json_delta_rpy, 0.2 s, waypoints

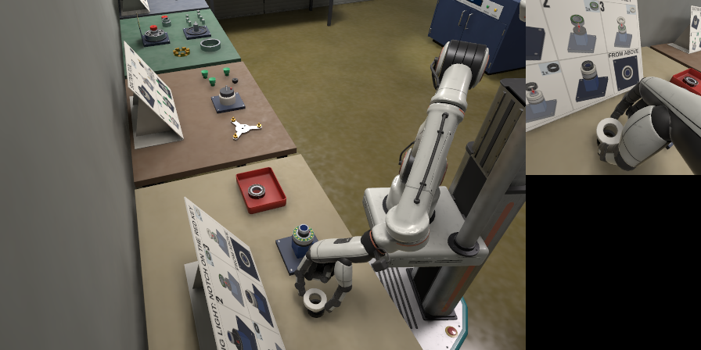R 425 369 50, 25 36 -90, 83 -56 0, 32, tips 22 30 176, 22 103 178, 9 64 89, -14 60 80, -31 59 72. Base. Camera 553 853 904, 0 -74 -67, -100 2 -2

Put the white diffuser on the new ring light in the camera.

{"arm": {"position": {"x": -0.8, "y": -4.1, "z": 11.5}, "rotation": {"roll": 0.7, "pitch": -0.6, "yaw": -2.0}, "grip": 0.13, "thumb": {"thumb_x": 0.1, "thumb_y": 6.3, "thumb_z": -0.8}, "index": {"index_x": 0.6, "index_y": -5.6, "index_z": -0.7}, "middle": {"middle_x": 0.0, "middle_y": -0.5, "middle_z": 0.1}, "ring": {"ring_x": -0.8, "ring_y": 1.1, "ring_z": -0.6}, "little": {"little_x": 0.5, "little_y": 0.0, "little_z": -0.1}}, "base": {"forward": -0.1, "left": -0.1, "turn_left": 0.0}}
